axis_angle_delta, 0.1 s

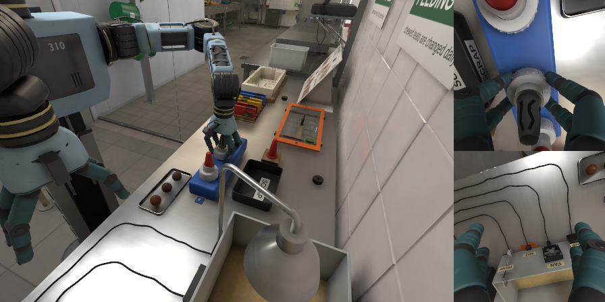R 507 -141 244, 0 0 -100, 0 100 0, 112, tips 19 -66 131, 19 66 131, -19 66 131, -19 -66 131. L 441 294 78, 0 0 -100, -100 -6 0, 36, tips 20 25 130, 19 -27 131, -19 -27 131, -19 26 130. Camera 797 -175 515, -47 65 -60, 79 61 5

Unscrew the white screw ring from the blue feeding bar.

right position: 0.0 0.0 0.0; rotation: 0.26 0.10 -0.96 0.1
left position: 0.1 0.0 0.1; rotation: 0.00 0.00 1.00 35.2; gripper: 2.1; thumb: -0.1 -2.3 -0.9; index: 0.0 3.5 -1.6; middle: 0.0 3.4 -1.4; ring: 0.0 -3.3 -1.4
